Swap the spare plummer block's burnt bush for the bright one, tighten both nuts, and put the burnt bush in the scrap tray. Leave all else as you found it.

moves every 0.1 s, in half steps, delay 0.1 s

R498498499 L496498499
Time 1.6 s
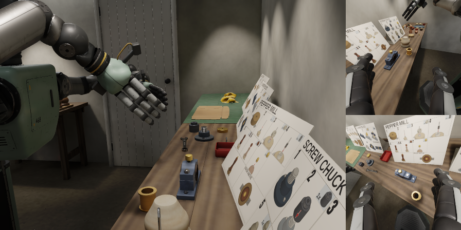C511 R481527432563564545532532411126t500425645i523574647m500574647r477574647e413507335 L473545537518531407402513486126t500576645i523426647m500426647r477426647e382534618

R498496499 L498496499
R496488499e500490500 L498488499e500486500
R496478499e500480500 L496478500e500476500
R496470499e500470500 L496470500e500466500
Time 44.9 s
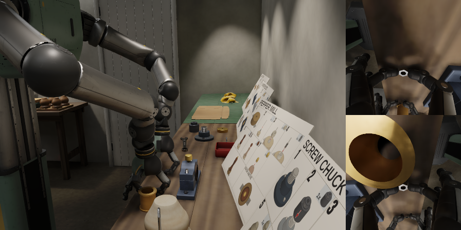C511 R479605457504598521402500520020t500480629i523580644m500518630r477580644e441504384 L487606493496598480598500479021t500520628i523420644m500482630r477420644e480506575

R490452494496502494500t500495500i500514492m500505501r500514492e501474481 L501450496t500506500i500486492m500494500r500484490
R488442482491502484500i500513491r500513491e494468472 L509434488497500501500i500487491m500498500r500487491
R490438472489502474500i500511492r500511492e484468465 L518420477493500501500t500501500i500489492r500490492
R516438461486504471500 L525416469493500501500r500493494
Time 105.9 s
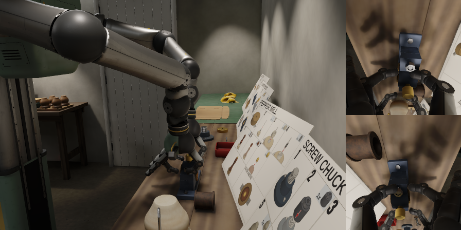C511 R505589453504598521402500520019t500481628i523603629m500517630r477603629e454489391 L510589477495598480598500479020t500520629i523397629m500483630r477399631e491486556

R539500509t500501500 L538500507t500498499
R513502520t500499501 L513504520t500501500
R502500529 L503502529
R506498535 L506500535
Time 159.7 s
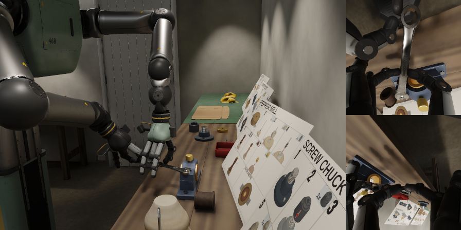C511 R468589480555580521433528569004t500488629i523602629m500510630r477601631e425519382 L489588468499600493558506581012t500516629i523422645m500488632r477422645e491469531

R504498506m500501502
R508498512500504500500 L499498508499504502500
R510498517500508500500 L503498510499508502500
R509498514501508498500 L501498509500506500500
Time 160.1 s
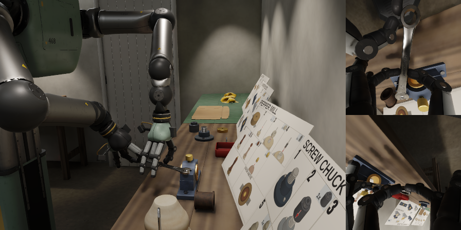C511 R468589481556581520435527571004t500488629i523602629m500510630r477601631e425521383 L489588469498600493561507579011t500516629i523422645m500488632r477422645e491468532

hold
hold
hold
R510498513500506500500 L501498509500506500500
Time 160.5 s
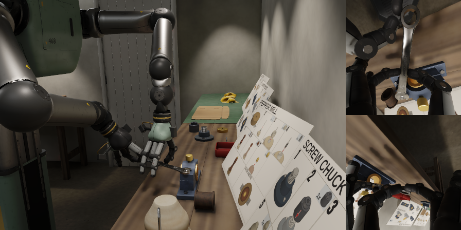C511 R469589482556580519436528572004t500488629i523602629m500510630r477601631e426521384 L489588469498600493562506579011t500516629i523422645m500488632r477422645e491468532

R514498519500510500500m500501502 L502498512500510500500
hold
R507498509 L500498506
hold
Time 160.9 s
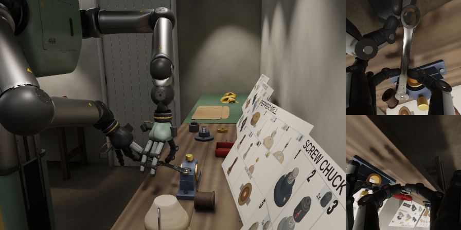C511 R470589484557581517439527574004t500488629i523602629m500510630r477601631e426523387 L490588470498600494565506576011t500516630i523422645m500488632r477422645e492468532

hold
R498500499
R491500496
R484500491 L496498505500496500500
R478498489500496500500 L496498505
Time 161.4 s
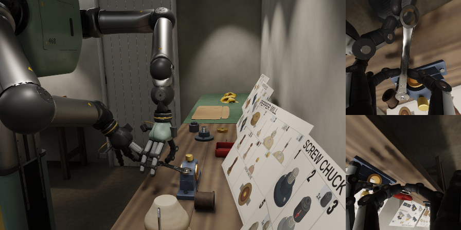C511 R469589483557580517439527575004t500488629i523602629m500510632r477601631e427522386 L490588470498600493565507576011t500516629i523422645m500487632r477422645e491468532

R475498492m500500499 L491496505500496500500
R475498499 L488496508
R475496503 L482494512
R474494505498498499500m500500499 L480494512500498500500e502508512
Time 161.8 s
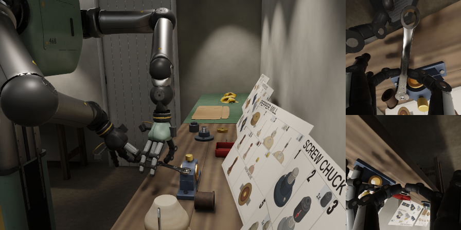C511 R464588481557580518438527573005t500488629i523602629m500510631r477601631e431517384 L488588470498600493563507577011t500517630i523422645m500488632r477422645e492468533

R473496502498496499500 L479494509500496500500e503516510
R473496498500494500500 L477494504498492499500t500493496m500509496e502514512
R471496486500488500500 L478496496500488500500e499510502
R472496474500482500500 L478496489500484500500t500500502i500475484m500497505r500475484e499512493
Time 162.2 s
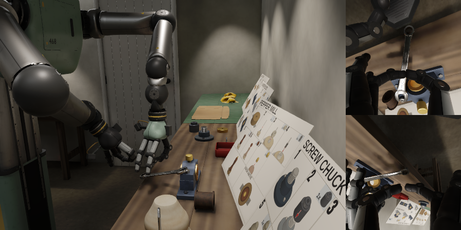C511 R459587481556580520435528571004t500488629i523602629m500510631r477601631e437510385 L484587471498600493559507580000t500512627i523422645m500498626r477422645e492470535

R473500455500474500500 L480498479501476498500t500497502m500498505
R474502440500468500500e453450423 L481498471501468498500t500496501
R479500434500466500500e415456406 L484498465500466500500t500494500
R480502432500466500500e404456410 L485500466500466500500t500498499m500502499
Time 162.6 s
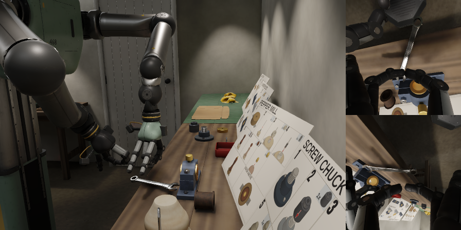C511 R454587470551580531422528556004t500488629i523602629m500510631r477601631e429500370 L480587466500600493542506590000t500511630i523398630m500495631r477399630e491473530

R488500433500464500500e409450425 L489500468500466500500t500495497i500502502m500507496r500501501
R494500433502464501500e413446437 L494498467500464500500t500493494i500506505m500512492r500505504
R501500434502466501500e420454453 L497500469500464500500t500492494i500508506m500512492r500508506
R505500433499464502500e430460464 L500500468501466498500i500507506r500507505
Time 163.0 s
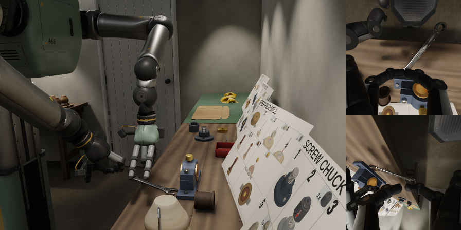C511 R452588457543580542411528536004t500488629i523602629m500510631r477601631e414492358 L478587459501600493520506598000t500509629i523400631m500496630r477400631e489476526

R509500435499464502500 L501500466501466498500i500506505m500511493r500506505
R513498434500466500500 L501498466498466499500i500507504r500507504
R520498435500464500500 L505498465498464499500r500507504
R523500438499464502500 L508500469500464500500i500503502r500506504
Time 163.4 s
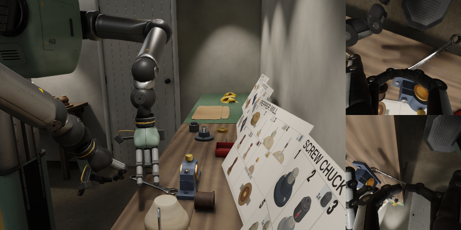C511 R454588442530580552405528512004t500488629i523602629m500510631r477601631e402484352 L479587451503600494494506600000t500509629i523408638m500497630r477408638e487480520

R527500442499466502500 L510500470500466500500r500507504
R528498446500468500500 L510500474500470500500r500507504
R520498467500480500500 L505498483498482499500i500497498r500505502
L501498496499494497500r500504502
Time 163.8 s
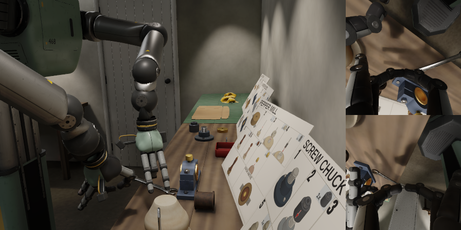C511 R460588427514580558405528485004t500488629i523602629m500510631r477601631e404479352 L482587443504600495467506594000t500509629i523414642m500497630r477418643e483483513

R499498504500498500500 L497498503501498498500r500503501
R497498503 Lr500503501
hold
L499498502
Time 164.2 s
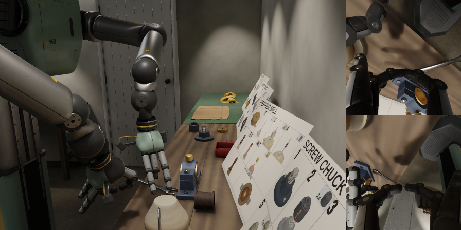C511 R460588427513580558405528483004t500488629i523602629m500510631r477601631e404479352 L481587443505600495465506594000t500509629i523414642m500497630r477422645e483483513

hold
hold
L499498502
hold
L499498502
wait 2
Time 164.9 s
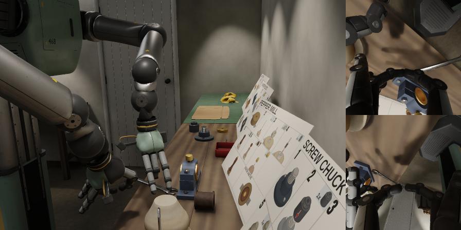C511 R460588427513580558405528484004t500488629i523602629m500510631r477601631e404479352 L482587443505600495465506594000t500509629i523414642m500497630r477422645e483483513

Lt500493496m500508495
Lt500500503i500499499m500503503
Lt500520516i500503501m500479517r500502501
Lt500548519i500507503m500455520r500503501
Lt500562511i500509503m500438512
Lt500549502m500454502r500502501
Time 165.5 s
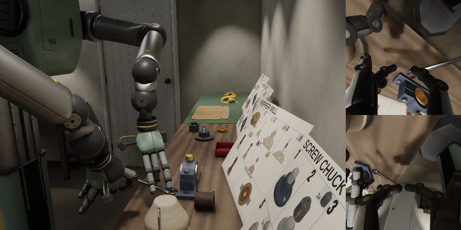C511 R460588427513580558405528484004t500488629i523602629m500510631r477601631e404479352 L482587443505600495465506594051t500535647i523422647m500467649r477424646e483483513

Lt500529496m500474497
Lm500486497
Lt500505498
R496496500 Lt500500499i500502500m500498498r500502500
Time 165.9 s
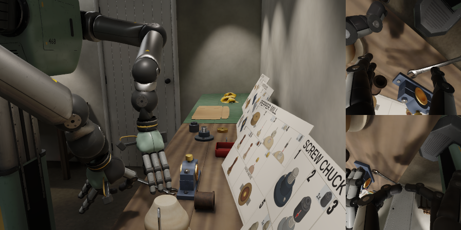C511 R460588427513580558405528484004t500488629i523602629m500510631r477601631e404479352 L482587443505600495465506594126t500574645i523426647m500427647r477426646e483483513

R485486488 Lt500496499i500505500m500505499r500506500
R473472470 L498498506500502500500t500492500i500508500m500509499r500509500
R464460451497502501500 L493498512500508500500t500490500i500510500m500510500r500510500
R461452437497504503500 L487498521500516500500t500490500i500510500m500510500r500510500
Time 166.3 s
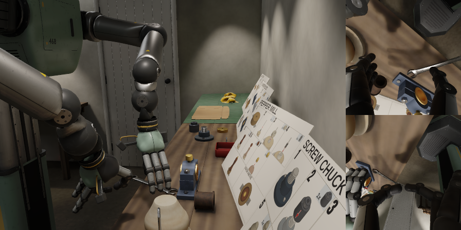C511 R456584422513580558405528484004t500488629i523602629m500510631r477601631e399477351 L482587444504600495467506594116t500568645i523433647m500435647r477434647e483483513

R472450429493508508500 L487500527500520500500t500492500i500510500m500510500r500510500
R486452421489514513500 L487500532500522500500t500494500i500511500m500511500r500511500e509488514
R496456419485516516500 L488500530502522501500t500495500i500511500m500511500r500511500
R501458412484518517500 L488500530502524501500t500494500i500511500m500511500r500511500
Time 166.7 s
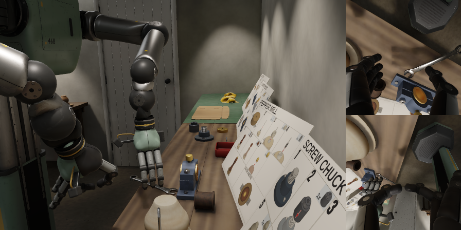C511 R451573403512586550402519491004t500488629i523602629m500510631r477601631e381470348 L479588450504600495484505598092t500558646i523448647m500449647r477448647e485481517

R502458413484518517500 L486500529502524501500t500493500i500511500m500511500r500511500
R502458415483518517500 L486500529502522501500t500492499i500511500m500512500r500512500
R500458414483518517500 L486500531502522501500t500491499i500511500m500512500r500512500
R500460418483518515500 L486500531500524500500t500490500i500511500m500512500r500512500
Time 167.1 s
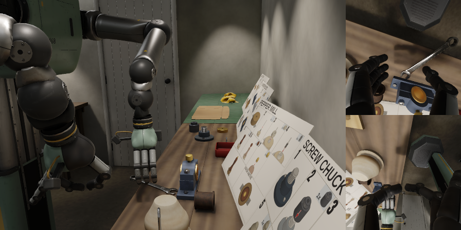C511 R452565385508592539400508502004t500488629i523602629m500510631r477601631e378468348 L476588455503600496499504600073t500552645i523459647m500461647r477460647e487480520

R502466434486514514500 L486500529500524500500t500490500i500512500m500512500r500512500
R501474453489510511500 L486500531502522501500t500490500i500512500m500511500r500512500
R501484475493506506500 L486500531502522501500t500490500i500506500m500505500r500505500
L486500531502524501500t500489500i500505500m500504500r500505500
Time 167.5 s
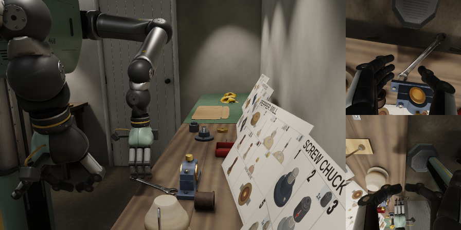C511 R452559372504595531401500512004t500488629i523602629m500510631r477601631e379467348 L473588462502600497519503598047t500540645i523474647m500475647r477475647e489478525

L486500529502524501500t500489500i500504500
L486500529502522501500t500488500m500502500
L486500529502522501500t500497499i500503499m500503499r500503499e504490510
L486500529500524500500t500494498i500504499m500504499r500504499e504488510
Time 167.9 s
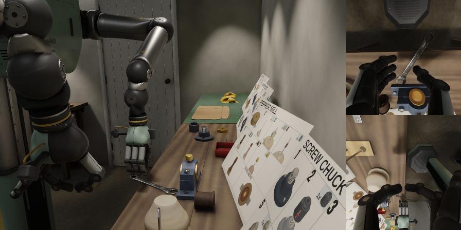C511 R452559372503595530401500512004t500488629i523602629m500510631r477601631e379467348 L471589467501600498534502594035t500529645i523477647m500477647r477477647e490477527

L486500529500522500500t500497500i500500499m500501500r500501500e504488510
L486500531502522501500t500498500i500501500
L484500528502524501500t500494499i500502500m500502500r500502500
L484500528502524501500t500498500i500499500m500499500r500499500
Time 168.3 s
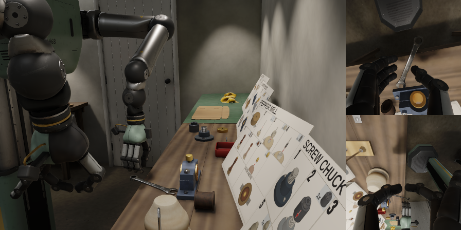C511 R452559372503595530401500512004t500488629i523602629m500510631r477601631e379467348 L468589473501600498552501586029t500525644i523479646m500479646r477479646e491474530

L486504531502522501500
L487508533502520501500
L490512530500514500500
L492516525500508500500r500499500
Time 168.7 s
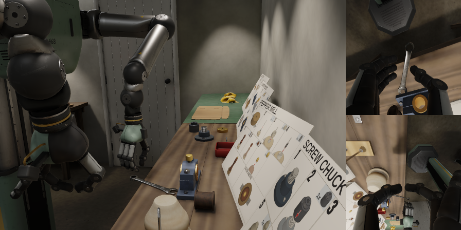C511 R452559372503595530401500512004t500488629i523602629m500510631r477601631e379467348 L465591480500600499564500577029t500524644i523478646m500478647r477478646e491474533

L493518523500506500500
L492518520
L493518517
L496518516
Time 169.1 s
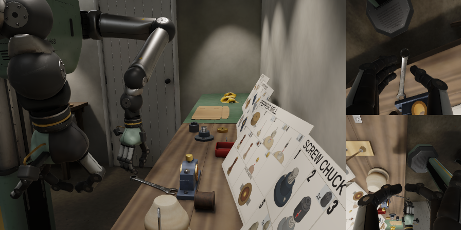C511 R452559372503595530401500512004t500488629i523602629m500510631r477601631e379467348 L464595484500600499566500575029t500524645i523478646m500478647r477477646e491477535

L497510512500500500500
L498504506
hold
hold
